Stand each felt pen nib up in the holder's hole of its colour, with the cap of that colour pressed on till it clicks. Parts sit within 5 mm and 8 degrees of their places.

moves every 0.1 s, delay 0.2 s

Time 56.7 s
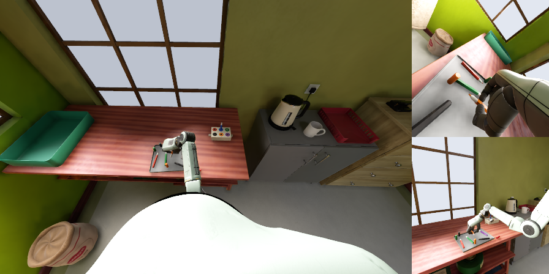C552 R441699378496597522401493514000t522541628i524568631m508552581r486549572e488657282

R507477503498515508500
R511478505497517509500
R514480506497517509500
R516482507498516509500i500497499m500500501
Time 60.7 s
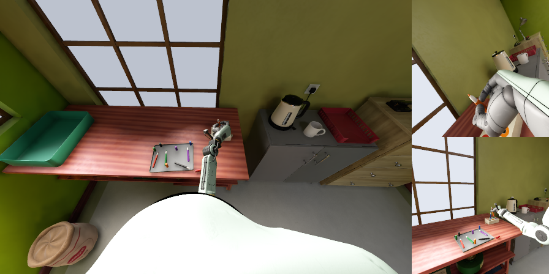C552 R524670415484532593597486522000t522542629i525568631m508553578r486550569e497662268

R508518504504511511500m500500503
R503514502503509509500r500500503
R501511500501505507500
R500507500501503504500
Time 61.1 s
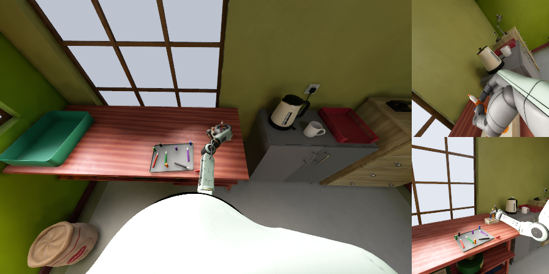C552 R528678417495523597600503505000t522541629i524568631m508553581r486550572e496660273

hold
R500501500
hold
hold
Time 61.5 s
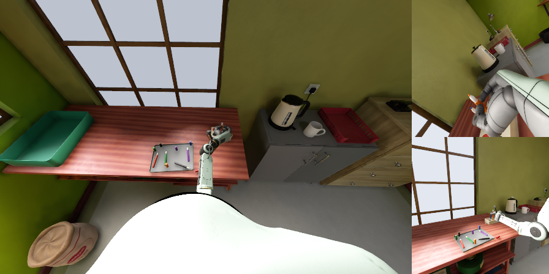C552 R528679417496522597600505503000t522541629i524568631m508553581r486550573e496660274

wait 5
R500502500500499501500
R501504500500498501500
R501504500500498500500
R501504500
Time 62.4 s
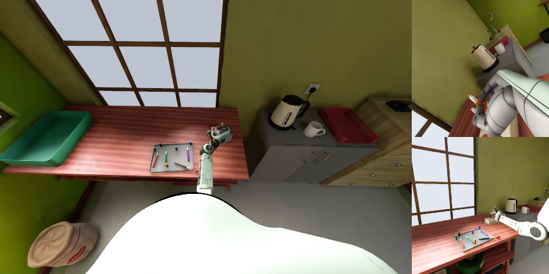C552 R528680417494522597600506505000t522541629i524568631m508553581r486550573e496660274

R500505500
R500505500
R500504500
hold
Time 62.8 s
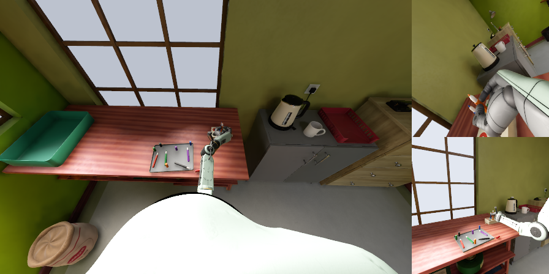C552 R528682418493522597600506506000t522541629i524568631m508553581r486550573e496660274

Rm500499501r500499500
Ri501496498
Rt500503499m500500499r500500499
R500499500m500501497r500501498
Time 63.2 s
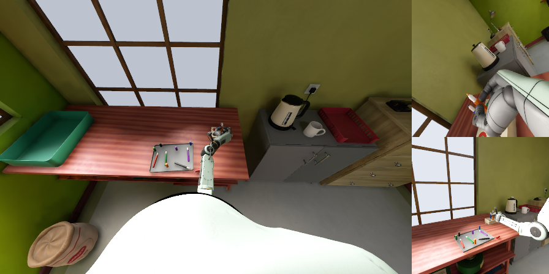C552 R529682418493522597600506506000t522541629i525568631m508553582r486550573e496660274

R500496500r500501498
R501495502m500500499
R503496504t500502499i500497498m500500501
Rm500499502r500499501
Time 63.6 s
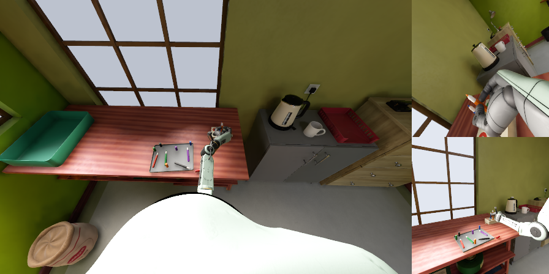C552 R529681418493522597600506505000t522541629i525567631m508553579r486551571e496660274

Rr500499502
Rm500500502
hold
hold
R501501503497500502500
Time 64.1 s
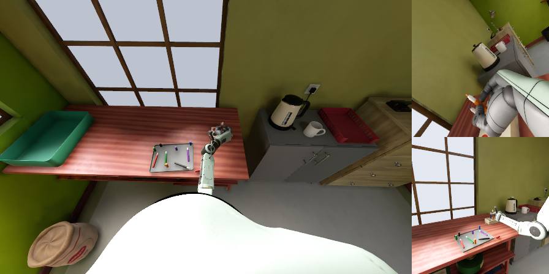C552 R529680419493522597600506505000t522541629i525567630m508553582r486550573e497660275

R502502505494500504500
R503502506494500504500
R502503504494500504500
R501503502
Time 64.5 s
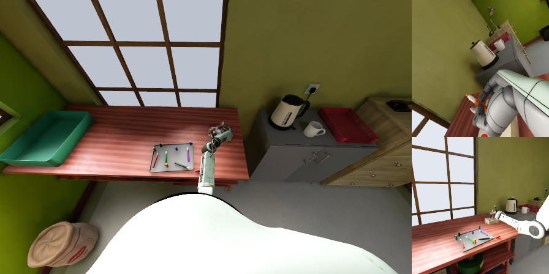C552 R530682420493528596599510505000t522541629i525567630m508553582r486550573e497659277

R500502501498500501500
R500501500499500500500
R500500501
R501501501
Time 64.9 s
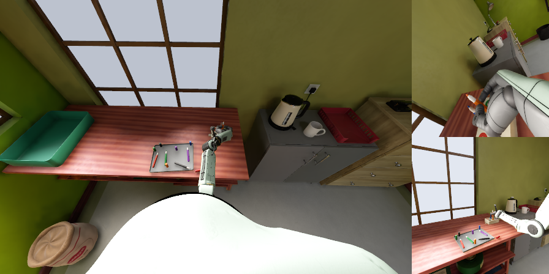C552 R530683421492531595599513504000t522541629i525567630m508553582r486550573e497659278

R501501502
R502501502
R502501502
R500501500502500498500
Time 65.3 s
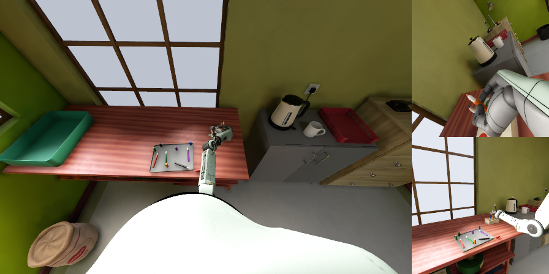C552 R531683422492531595599513504000t522541629i525567630m508553582r486550573e497658279

R499500497505500497500
R498500495507500496500
R497501495507500495500
R497501497
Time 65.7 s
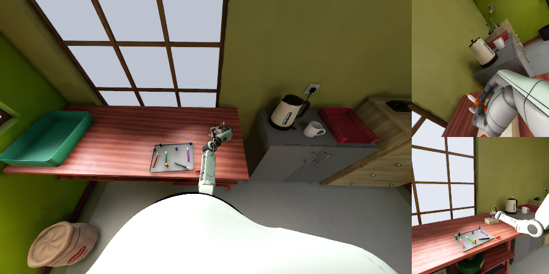C552 R531683421493526596600508505000t522541629i525567630m508553582r486550573e497659278

R498500500
R499500501501500500500
R500500500
hold
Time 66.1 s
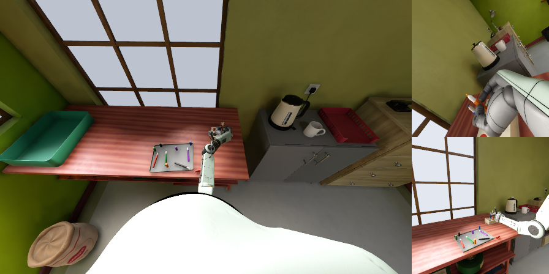C552 R530683420494522597600505505000t522541629i525567630m508553582r486550573e497659277

hold
R499504498
R499507496
R499508495
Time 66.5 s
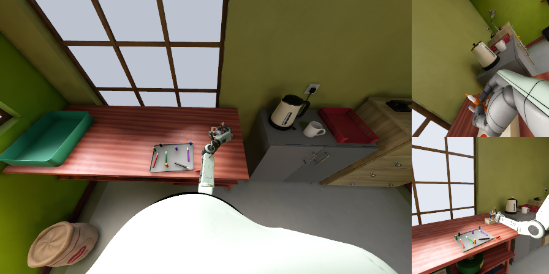C552 R530684419493522597600506505000t522541629i525567630m508553582r486550573e497659277

R498508495
R498508496
R499508496
R499508497
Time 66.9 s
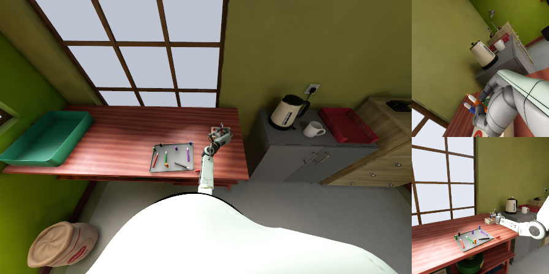C552 R529687418493522597600505505000t522541629i525567630m508553582r486550573e497660276

R500507498i500498499
R500504499t500501500i500499500
R500503499t500499500i500501500
hold
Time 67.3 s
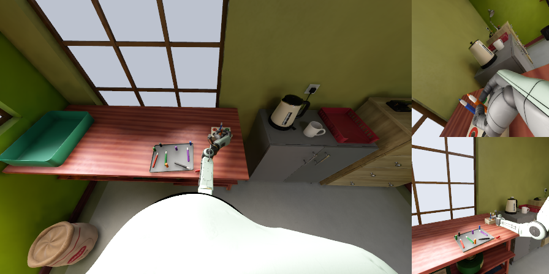C552 R529690417493522597600505506000t522541629i525568630m508553582r486550573e496660275

Rt500499500i500501500
Rt500498500i500502500
Rt500496500i499506500m500500503r500499503
Rt501495500i499508500r500499505
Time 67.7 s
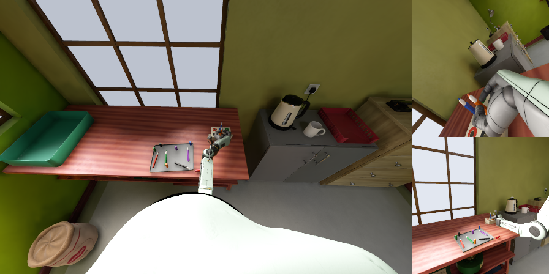C552 R529691417493522597600505506002t522540629i525569630m508553582r486550573e496660275

Rt500497500m500499506r500499505
Rt500499500r500500504
Rm500500504
hold
